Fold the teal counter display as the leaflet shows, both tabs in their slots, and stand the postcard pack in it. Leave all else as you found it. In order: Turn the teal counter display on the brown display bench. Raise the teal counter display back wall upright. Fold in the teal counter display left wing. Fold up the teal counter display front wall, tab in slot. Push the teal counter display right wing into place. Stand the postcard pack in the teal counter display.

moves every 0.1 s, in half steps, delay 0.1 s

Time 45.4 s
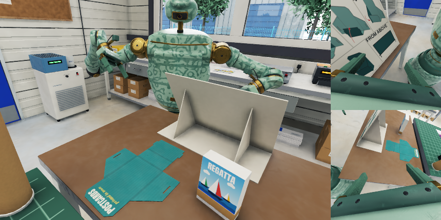C525 R449557449553565446465460416110e391568525 L570582432415553496515531594110e653563496

hold
B499498501
B497494504
L498498502 B495488509
B492481513
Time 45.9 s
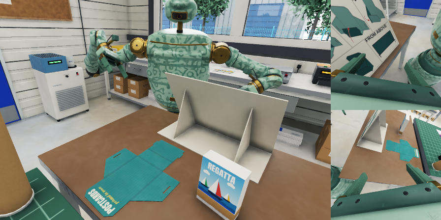C525 R448557450554566447466460415110e389568525 L569582434415553495513531594110e651563499

B489475517
B487470521
B485466524
B483461527
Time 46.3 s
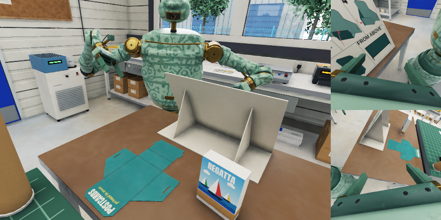C525 R443557453557566451471460413110e379568524 L564582444416553490508531595110e642563514

R498498502 B482457529
B481455531
B480453533
B480452534
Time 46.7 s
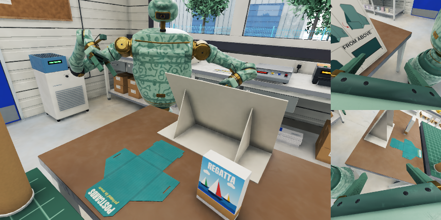C525 R434557457562565456479460411110e364568522 L555582460417553482499531595110e626563537

B480452533
B480453532
B481454532
B482456530
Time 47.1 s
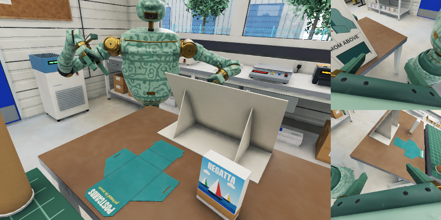C525 R424556460566565463488460409110e348568518 L544582475420553473489531594110e607563559

B483460528
B484464525
B486469521
B489474518
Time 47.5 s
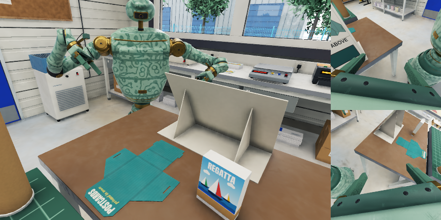C525 R416557462568565468495460409110e336568514 L535582486422553467482531593110e591563574

R502500500 B491480514
B494486510
B497492506
B499496503
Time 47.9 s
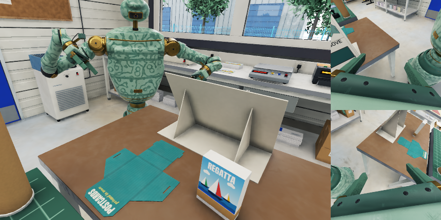C525 R413557463569565470498460409110e331568512 L531582491423553465479531593110e584563581

B503495504
B508489510
B513483516
B517478521
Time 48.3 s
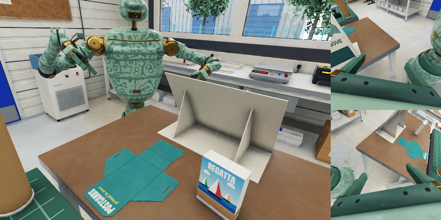C525 R412557458570565472501460409110e329568504 L530582489424553463476531592110e580563581

B520473525
B523468529
B526465533
B529462536
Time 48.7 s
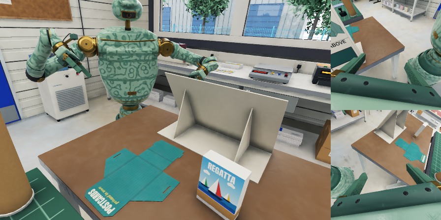C525 R412557442572565478509460409110e325568482 L526582484428553456468531590110e569563580

B530460538
B531460538
B531460538
B530461537
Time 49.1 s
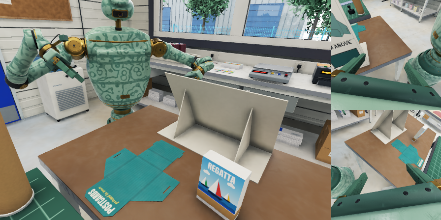C525 R414557422574565487519460411110e323568451 L522582477433553448458531585110e554563577

B528462535
B525465532
B522469528
B519474524
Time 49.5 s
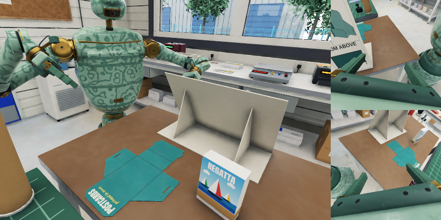C525 R416557405575565494528460413110e323568425 L519582470438553442450531581110e541563573

B516480519
B511485514
B506491509
hold
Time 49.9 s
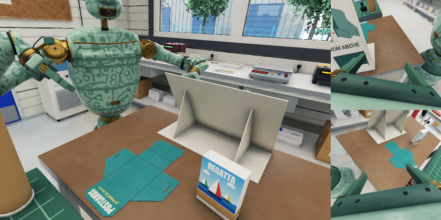C525 R419557397576565498532460414110e325568413 L518582467441553439446531579110e535563571

hold
hold
hold
R526516488505508505464
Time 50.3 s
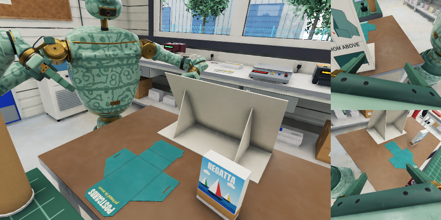C525 R419557398576565498532460414110e325568413 L519582467441553439446531579110e535563571

R556534477510516510500
R575544469512518510500e569510460
R583550467512520510500e584520463
R587552466512520510500e589520468
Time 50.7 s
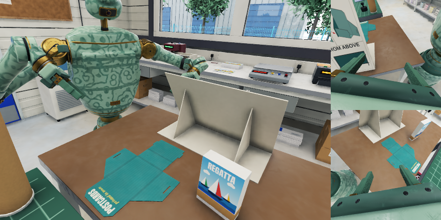C525 R434566392570572494524470408074e338570405 L519582467441553439446531579110e535563571

R589552466510518510500e590516474
R590552463510516510500e592516480
R590552463510516508500
R591554465510516508500
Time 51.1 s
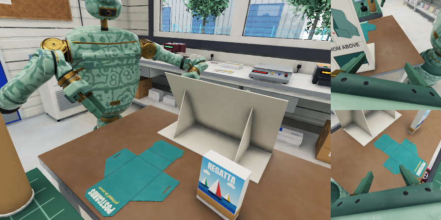C525 R453578384563577493514480403074e358573401 L519582467441553439446531579110e535563571

R589554468510516508500e582492490
R589552466510518508500e577476487
R589550466510518510500e582472490
R587552466510518510500e589476496
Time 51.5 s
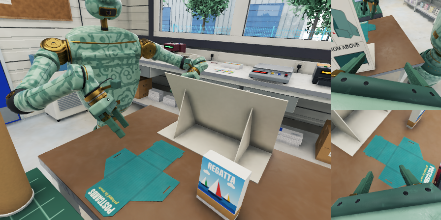C525 R473589376556582493504489401074e376569398 L519582467441553439446531579110e535562571

R583550469510520510500e591474504
R574544473510520510500e588470509
R562536476510518510500
R544526484510516508500
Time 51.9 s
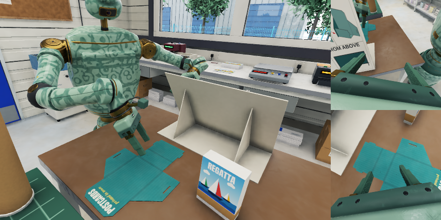C525 R489599370548588493490497401074e396563400 L519582467441553439446531579110e535562571

R525514492508512507500
R509506496503508503500
hold
hold
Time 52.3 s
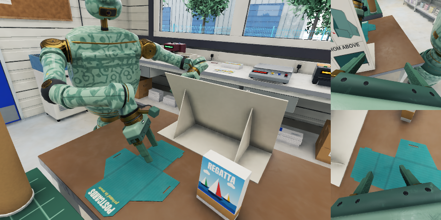C525 R492602368544589493484500401074e402561402 L519582467441553439446531579110e535563571

hold
hold
R500508500
R500524500
R500534502
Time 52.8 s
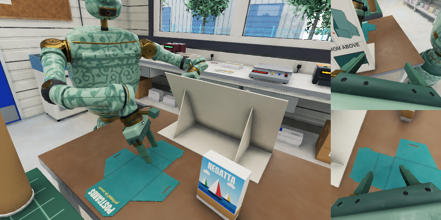C525 R492604368545589493484500401074e402562402 L519582467441553439446531579110e535563571

R498536502
R498526500
R500514500
R500508502
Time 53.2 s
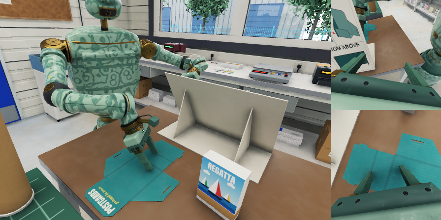C525 R492610368545589493484500401074e402565403 L519582467441553439446531579110e535563571

R498506500
R498506500
hold
hold
R491506506500494500500
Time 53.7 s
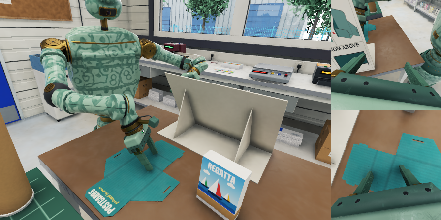C525 R493610369545589493484500401074e402565404 L519582467441553439446531579110e535563571

R477504515500482500500
R464506524500474502500
R458506530500472502500
R454506533500470502500
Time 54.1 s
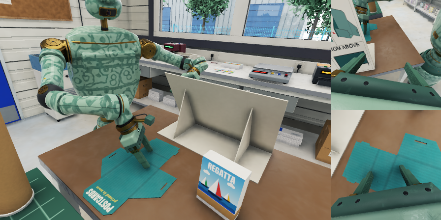C525 R487610373546589500500500400074e395567401 L519582467441553439446531579110e535563571

R450506534498470502500
R450506534498470502500
R454506533500470502500
R456506532500470502500
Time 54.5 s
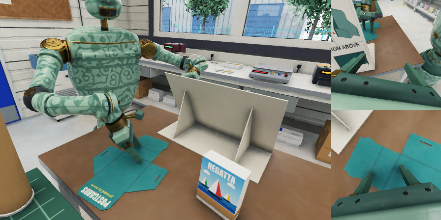C525 R477610380545589510522500402074e384568399 L519582467441553439446531579110e535563571

R454506533500470502500
R454506533500472502500
R456508532500472502500
R456508534500468500500
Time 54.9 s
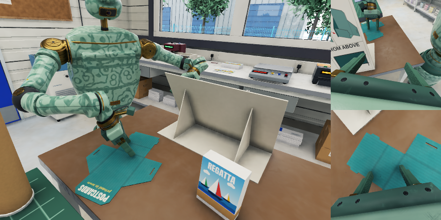C525 R468610387542589519541500409074e376568397 L519582467441553439446531579110e535563571

R457506536500466500500
R459506538498464502500
R461506537498464502500
R461506537500464502500
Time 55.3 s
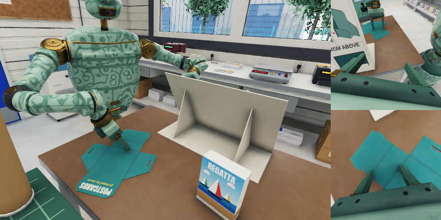C525 R460610394536589528563500422074e370566397 L519582467441553439446531579110e535563571

R461506537500462502500
R461506537500462500500
R463504537500464500500
R463506537500466502500
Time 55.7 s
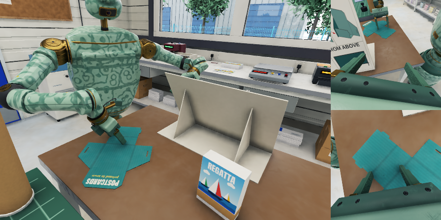C525 R453610402527589537581500442074e367564396 L519582467441553439446531579110e535563571

R463506537498468500500
R463504537498470500500
R463504537500470500500
R465504535500470500500
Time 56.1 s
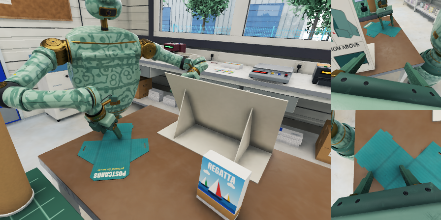C525 R445610410518589542592500462074e363563395 L519582467441553439446531579110e535563571

R466504532500472500500
R472502529500472500500
R477502524500470502500
R483504516500478502500
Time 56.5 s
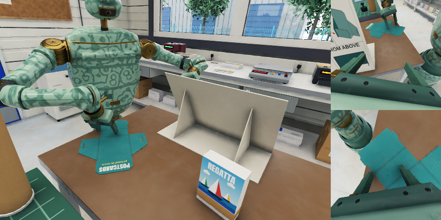C525 R439610415509589544598499483074e362561395 L519582467441553439446531579110e535563571

R492504508502490502500
R497502505
R498502502
hold
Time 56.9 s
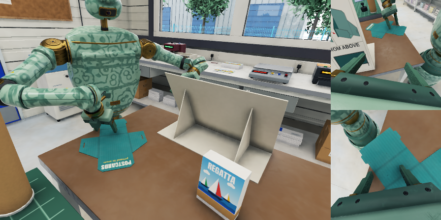C525 R438610416507589545599499487074e362560395 L519582467441553439446531579110e535563571

hold
R502486500498502502526
R507472492498508502500
R524474472498520502500
R542486452497530503500
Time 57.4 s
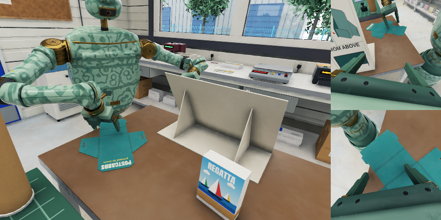C525 R441606413509590544598500480100e363559394 L519582467441553439446531579110e535563571

R549500444497536503500
R542512452496534501500
R524520472498522500500
R508522490
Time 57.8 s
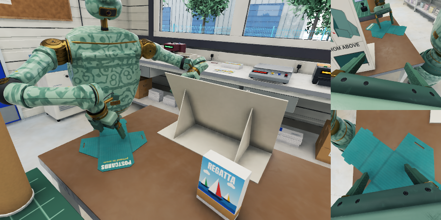C525 R449608404516591539591502458100e369560394 L519582467441553439446531579110e535563571

R500514498
hold
hold
R500502500
R500504500
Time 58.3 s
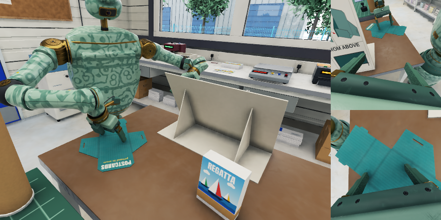C525 R449610403517591539591501458100e368561394 L519582467441553439446531579110e535563571

hold
R498504500
R498506500500494500500
R500506500500486500500
R500506498498478502500
R500506498498474502500
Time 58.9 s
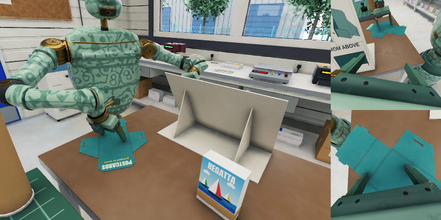C525 R449610403515591540593501464100e370559394 L519582467441553439446531579110e535563571

R500506500500474500500
R500506500500474500500
R500506498500472502500
R502506498500472502500
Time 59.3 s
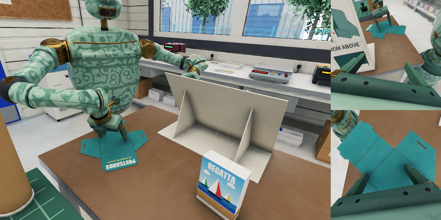C525 R449610403507591541598501482100e375556393 L519582467441553439446531578110e535563571

R500506500500474500500
R500506502500474500500
R500506498498474502500
R500506498498474500500
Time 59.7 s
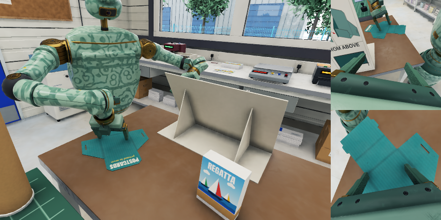C525 R450610402499591542600501501100e380554393 L519582468441553439446531578110e535563571

R498506500500478500500
hold
hold
hold
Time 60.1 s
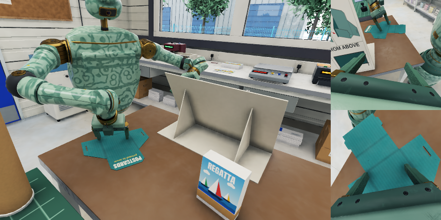C525 R450610402495591542599500512100e382552393 L519582467441553439446531579110e535563571

hold
hold
R500506500500492502500
R500506500500484502500
R500506498500476500500
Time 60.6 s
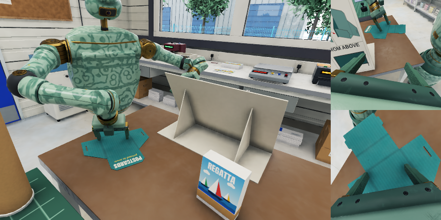C525 R450610401492591542599501517100e383551393 L519582467441553439446531579110e535563571

R500506498500474500500
R500506498498474500500
R499506496498474500500
R499506496500474502500
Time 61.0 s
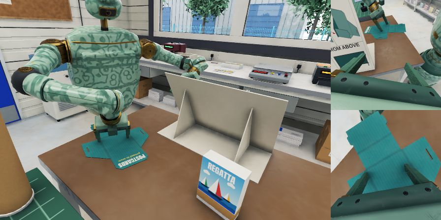C525 R450610400485591539594501534100e388549393 L519582467441553439446531579110e535563571

R500508498500474502500
R500506498500474500500
R500506498500472500500
R500508498498478500500
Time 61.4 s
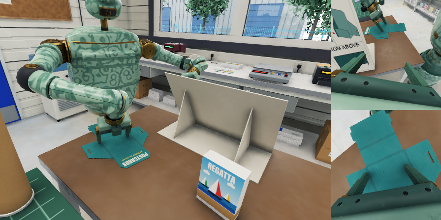C525 R450610400478591536586500551100e392546394 L519582467441553439446531579110e535563571

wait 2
R496506501
hold
R496506501500498502500
hold
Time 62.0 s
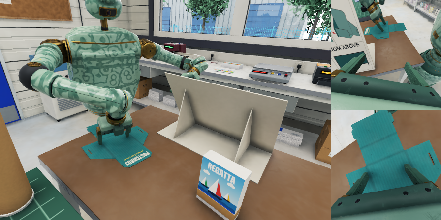C525 R450610399477591535584500554100e393546394 L519582467441553439446531579110e535563571

hold
R498480500500500500510 L463492490501504504500
R498454500498504500500 L424484480502508510500e511504477
R505434495497514497500 L402480475503510512500e513512466
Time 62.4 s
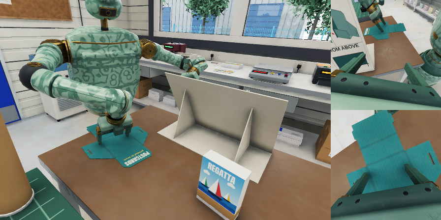C525 R450607399477591535585500553110e392543394 L513581466439552441447529580110e537563568

R512430491497524495500 L396478474503510512500e511524457
R520428487496530493500 L393476473500508510500e506536445
R521432485496532493500 L395478472501508512500e504544436
R519444485496530493500 L406480476501510512500e501544432
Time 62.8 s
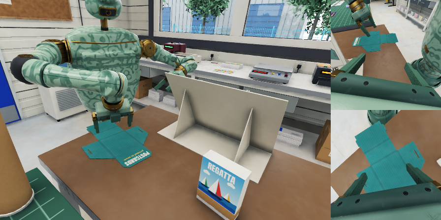C525 R454592397488593536593498536110e389537393 L490576460431548446451524584110e538570557

R515458486497526495500 L422482481503510512500e499536439
R509476494497516497500 L452488488502506508500
R502492500 L481494496
hold
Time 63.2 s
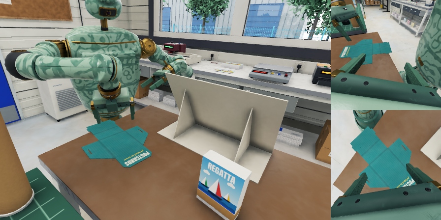C525 R456585395497594535598496521110e387535392 L477573456424544451455519587110e538574548

R500500500500500500500 L498498500
hold
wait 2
R500502502498504500500
R507504503496512499500e496516499
